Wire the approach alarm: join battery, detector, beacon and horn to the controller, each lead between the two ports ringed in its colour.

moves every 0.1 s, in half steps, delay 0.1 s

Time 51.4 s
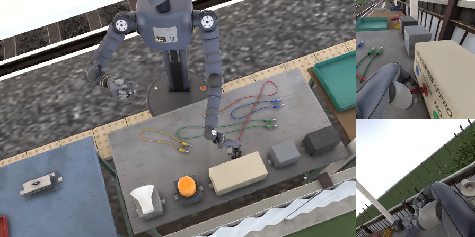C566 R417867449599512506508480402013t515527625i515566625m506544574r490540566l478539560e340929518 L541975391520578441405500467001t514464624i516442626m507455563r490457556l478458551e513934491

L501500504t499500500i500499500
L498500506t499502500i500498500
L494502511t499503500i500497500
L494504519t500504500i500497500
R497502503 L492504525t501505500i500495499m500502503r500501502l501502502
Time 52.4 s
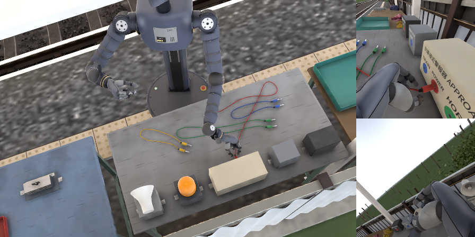C566 R417867449599512506508480402013t515527625i515566625m506544574r490540566l478539560e340929518 L539976398520578440405499468011t515471624i515434625m507457571r490459561l479460556e515941499

Lm499500502r500500502
L497500501r500500502l500500502
L497500501t500497500i500504500m500500503r500501503l500501502
L498500499
L499500496i500505500
Lt500497501i500505500
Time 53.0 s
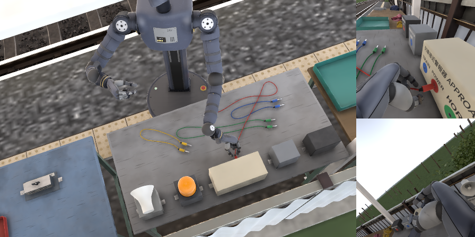C566 R417867449599512506508480402013t515527625i515566625m506544574r490540566l478539560e340929518 L539976397520578440405500468007t515469624i515437625m506457574r490460565l478461559e514941498

L498500499i500505500
Lt500497500i501505500
Lt500495500i501505500
Lt500494500i501505500
Li500501500
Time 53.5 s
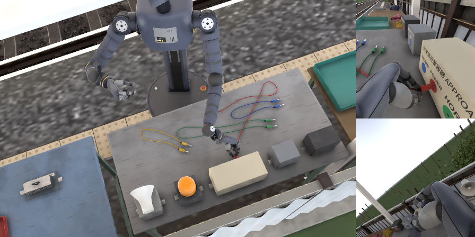C566 R417867449599512506508480402013t515527625i515566625m506544574r490540566l478539560e340929518 L539977397520578440405500468000t515465624i516443626m506457574r490460566l478461560e514940498

L497500501t500497499i500504499
Lt501491497i501511496m500500498r500499499l501499498
L497496501t502486494i503518493m500500497r500500497
L498494499t502481493i504521492m500500497l501499497
L497494497t502481493m500500497r500500497
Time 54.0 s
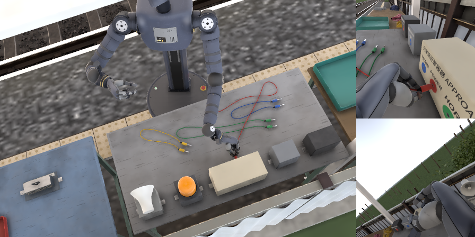C566 R417867449599512506508480402013t515527625i515566625m506544574r490540566l478539560e340929518 L539976397520578440405500468000t515462624i516445626m506457573r490460565l479461558e514940498

L498496493t502480492i504521491m500500497r500500497l500500498
L499498489t503480492m500500497r500500497l500500498
L500500487i504522490m500500497r500500497l500500498
L501500485t503480492m500500497r500500497l500499498
L501500485
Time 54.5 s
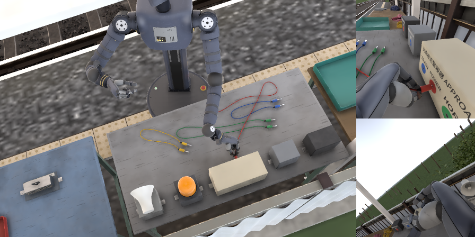C566 R417867449599512506508480402013t515527625i515566625m506544574r490540566l478539560e340929518 L539976396520578441405500468000t514462624i516446626m506457568r490460560l479460555e514939496

L499500485m500500497r500499498l500499498
L499500483
hold
L501500485m500499498r499499499l500499498
L498498487
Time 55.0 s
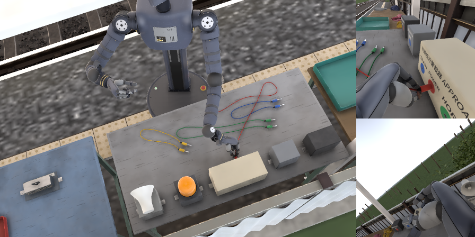C566 R417867449599512506508480402013t515527625i515566625m506544574r490540566l478539560e340929518 L539976395520578441405500467000t514461624i516446626m506457565r491459558l478459552e513938495

L500498487
L501498485m500499499r500499499
hold
L499498483
hold
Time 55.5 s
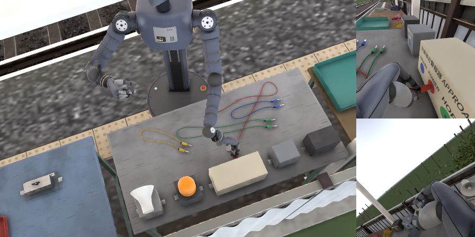C566 R417867449599512506508480402013t515527625i515566625m506544574r490540566l478539560e340929518 L539976395520578441406500467000t514461624i516445626m506455563r490458556l478458551e513938495

L498498480
hold
L501496479
hold
L501496477
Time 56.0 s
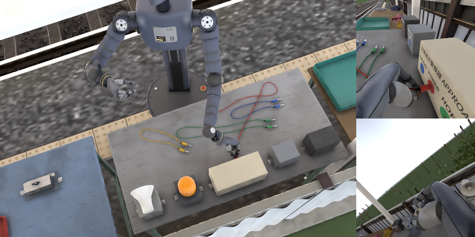C566 R417867450599512506508480402013t515527625i515566625m506544574r490540566l478539560e340929518 L539976395520578441406500467000t513460624i516445626m506455562r490458556l478458551e513937494

hold
hold
hold
L503496478
hold
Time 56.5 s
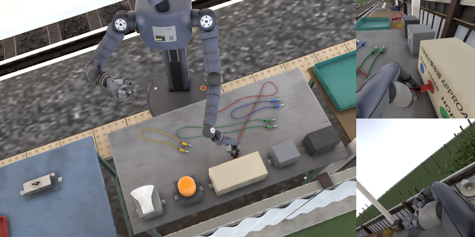C566 R417867450599512506508480402013t515527625i515566625m506544574r490540566l478539560e340929518 L539976395520579442406500467000t513460624i516445626m506455562r490458556l478458551e513936494

hold
L502498482
L501498485
L499498489
L499496491
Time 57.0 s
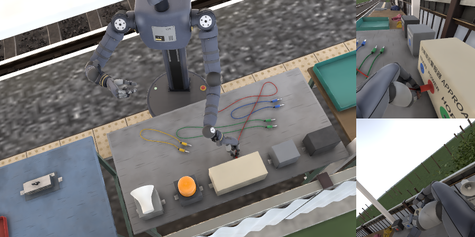C566 R417867450599512506508480402013t515527625i515566625m506544574r490540566l478539560e340929517 L539976395520578441406500467000t513460624i516445626m506455562r490458556l478458551e513937494

L496496492
L496496494
L495494496
L494494498
L494496500
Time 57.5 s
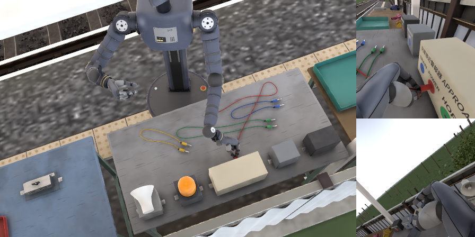C566 R418867449599512506508480402013t515527625i515566625m506544574r490540566l478539560e340929518 L539976395520578441405499468000t514460624i516445626m506455562r490458556l478458551e513938496

L496496501
L495498503
R495502503 L495498503498502499500
L495498503
hold
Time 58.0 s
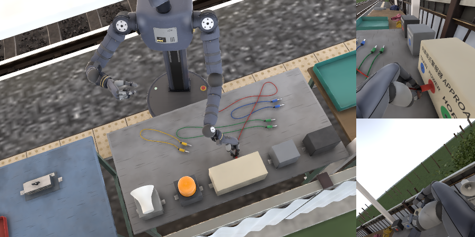C566 R417867448599512506508480402013t515527625i515566625m506544574r490540566l478539560e340929519 L539976395520578440405499468000t515460624i517445626m506455562r490458556l478458551e514939497

L495498503
hold
Lr500499500
Lt502489496i502515494m500500502r500500502l500501501
Lt501502499i500500498m500501506r500502506l501502505
Lt500511500i498490499m500503508r500502505l500501506
Lt500512500i498488499m500501508r500502507l501502507
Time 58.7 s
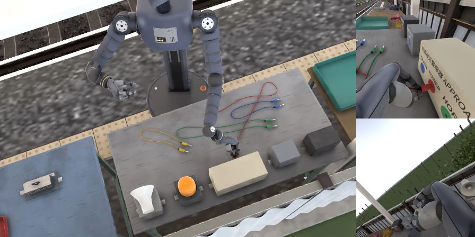C566 R417867449599512506508480402013t515527625i515566625m506544574r490540566l478539560e340929518 L539976396519578440405499468000t515461624i517445626m506455565r490458558l478459552e514939497

Lt499511501i498488500
Lt500505501i499495500m500499503r500500504
Lm500500502l500500501
Lt500499500i500502500
L499500504t500499500
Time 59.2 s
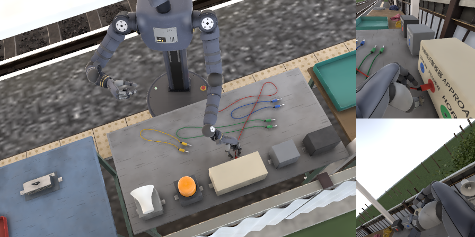C566 R417867449599512506508480402013t515527625i515566625m506544574r490540566l478539560e340929518 L539976395519578440405499469014t515474625i515432625m506456573r490460566l479461559e514939497

L498500506
L496500507
L497498510
L496484520e522506511
L495470536
L496464564500508500500
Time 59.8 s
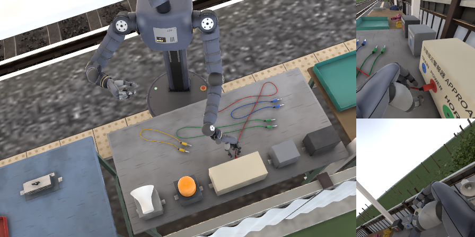C566 R417867449599512506508480402013t515527625i515566625m506544574r490540566l478539560e340929518 L539976397519578440405499469013t515473625i515434625m506457574r490460566l479461559e515941499

L501464593500516500500
L504470609500522500500e570544603
L508478612498524499500e575532611
L510484613500526500500e578520616
L510488611501528498500e578506622
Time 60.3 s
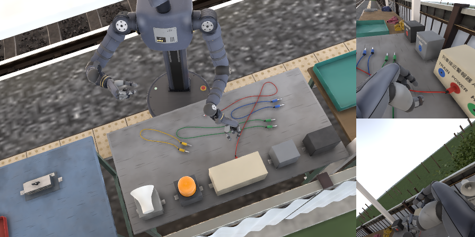C566 R417867449599512506508480402013t515527625i515566625m506544574r490540566l478539560e340929518 L538967418512578438402499480013t515473625i515434625m506457574r490460566l479461559e528952522

L510492611501530498500e580492627
L511494613500530500500e582478634
L511496613500530500500e581460638
L512498611498530499500e577440643
L512500611498530499500e574418646
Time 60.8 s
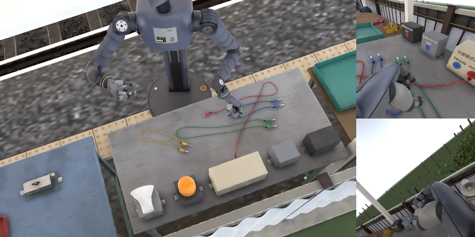C566 R417867449599512506508480402013t515527625i515566625m506544574r490540566l478539560e340929518 L541965448495577437400499507013t515473625i515434625m506457574r490460566l479461559e547949556

L512502611500532500500e560402646
L512502611501532498500e526400652
L514504612501532498500e507386647
L514508612500534500500e491376636
L513510609502534501500e465390621
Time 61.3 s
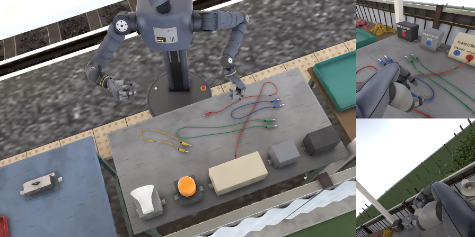C566 R417867449599512506508480402013t515527625i515566625m506544574r490540566l478539560e340929518 L545964480476577441408500538013t515473625i515434625m506457574r490460566l479461560e556925596

L511508590502528501500e428442597
L507506568500522500500e406490568
L507506557498518499500e408510544
L506506552498518499500e427508529
L505506548498518499500e451506515
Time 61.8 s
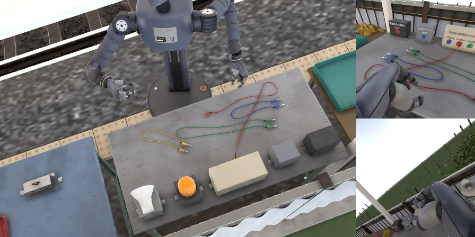C566 R417867449599512506508480402013t515527625i515566625m506544574r490540566l478539560e340929518 L548965501462577449419499558013t515473625i515434625m506457574r490460566l479461559e533913621

L502504540498516499500e473504506
L498502525500510500500e498502499
Le519502494
hold
hold
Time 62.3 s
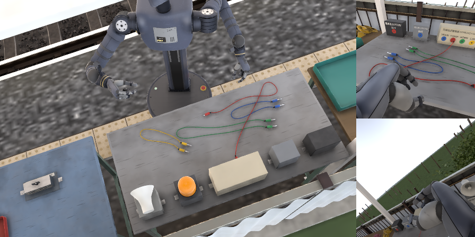C566 R417867449599512506508480402013t515527625i515566625m506544574r490540566l478539560e340929518 L550966510457577453426500567013t515473625i515434625m506457574r490460566l479461559e522913625

hold
hold
L496502501
L494504500
hold
hold
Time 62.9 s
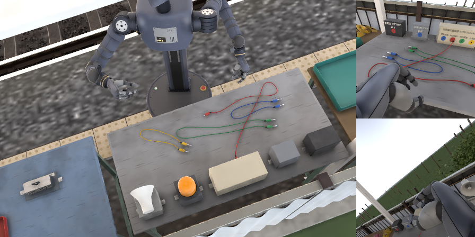C566 R417867449599512506508480402013t515527625i515566625m506544574r490540566l478539560e340929518 L549966510457577453426500567013t515473625i515434625m506457574r490460566l479461559e522914624

hold
B501500495
B503500483
B505500466
R493504502 L496502501500502500500 B507500450
B509500439
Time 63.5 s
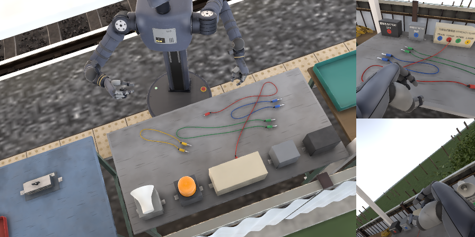C566 R411867449599512501504480402013t515527625i515566625m506544574r490540566l478539560e337929523 L546966504455577455429500571013t515473625i515434625m506457574r490460566l479461559e524913620

R494500513 L496500507 B510499433
B510499431
B509499435
B508499443
B507499455
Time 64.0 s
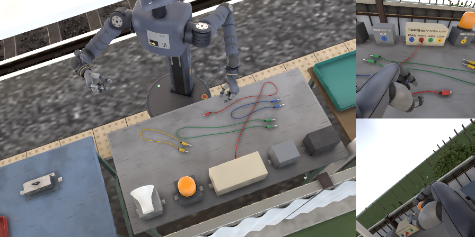C566 R382867457597512477480480404013t515527625i515566625m506544574r490540566l478539560e328929547 L526966477445577468449500586013t515473625i515434625m506457574r490460566l479461559e533912595

B505499470
L502502507 B502499487
R499502504
hold
hold
